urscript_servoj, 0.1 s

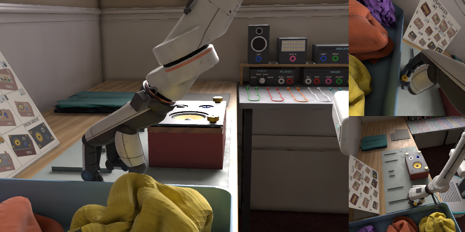R joints -44 37 106 -78 37 104, 569 359 33, 0 0 -100, 98 -19 0, 24, tips 21 43 176, 33 88 179, 9 88 178, -14 57 93, -30 56 85. Torso joints 515. Base. Camera 257 999 347, 29 -93 -23, -96 -29 -2
servoj([-0.7689, 0.6519, 1.8556, -1.3548, 0.6455, 1.8179])
rq_move(211)
set_thumb([0.021, 0.043, 0.176])
set_index([0.033, 0.088, 0.179])
set_middle([0.009, 0.088, 0.178])
set_ring([-0.014, 0.057, 0.093])
set_little([-0.030, 0.056, 0.085])
set_torso([0.515])
set_base([0.000, 0.000, 0.0000])

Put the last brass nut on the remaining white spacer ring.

rq_move(226)
set_thumb([0.021, 0.047, 0.176])
set_index([0.033, 0.081, 0.178])
set_middle([0.009, 0.083, 0.178])
set_base([0.000, 0.000, 0.0001])
